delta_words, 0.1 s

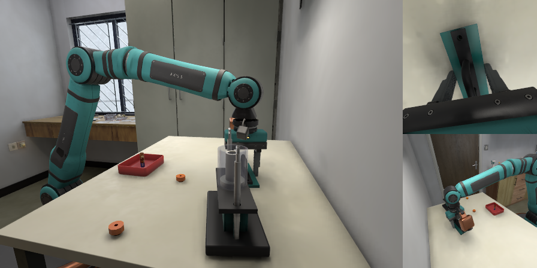R 118 237 561, 0 100 0, -100 0 5, 55. Camera 1090, 0 22 98, 100 2 0

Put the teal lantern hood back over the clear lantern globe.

R up 30 near 1 close 10
